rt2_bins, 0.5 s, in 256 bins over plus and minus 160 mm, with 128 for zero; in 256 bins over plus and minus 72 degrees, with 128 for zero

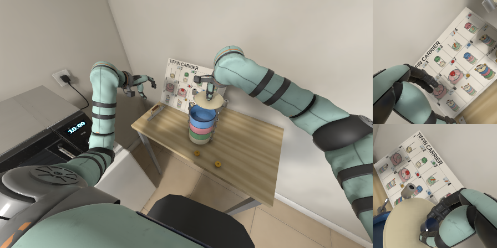R 521 91 278, 2 12 -99, 97 23 5, 20, tips 12 21 104, 18 53 105, 4 54 105. L 493 366 253, 30 -6 -95, -93 20 -31, 56, tips 13 -5 104, 18 -73 105, 3 -74 105. Base. Head 20 47. Camera 84 29 592, 61 23 -76, 34 -94 -1

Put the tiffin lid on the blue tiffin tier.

0 118 139 121 128 128 127 239 128 128 128 128 128 128 128 128 128 128 128 128 128 128 128 78 128 128 128 128 128 128 128 128 128 128 128 128 128 128
